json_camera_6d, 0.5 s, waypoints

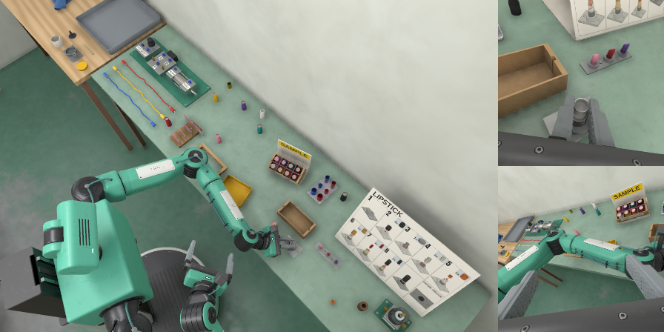R -111 256 1092, 8 -62 78, 91 37 19, 110. L 167 305 1445, 85 17 49, 9 89 -45, 17. Base. Camera 1490, -7 -45 -89
{"right": {"position": [-0.111, 0.256, 1.092], "rotation": [0.404, -0.696, -0.593, 0.911, 0.365, 0.192], "gripper": 0.110}, "left": {"position": [0.167, 0.305, 1.445], "rotation": [0.515, -0.429, -0.742, 0.086, 0.887, -0.454], "gripper": 0.017}, "base": [0.000, 0.000, 0.000]}

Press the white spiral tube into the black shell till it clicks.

{"right": {"position": [-0.111, 0.256, 1.092], "rotation": [0.403, -0.696, -0.593, 0.911, 0.365, 0.191], "gripper": 0.110}, "left": {"position": [0.166, 0.306, 1.449], "rotation": [0.523, -0.428, -0.738, 0.086, 0.887, -0.454], "gripper": 0.034}, "base": [0.000, 0.000, 0.000]}
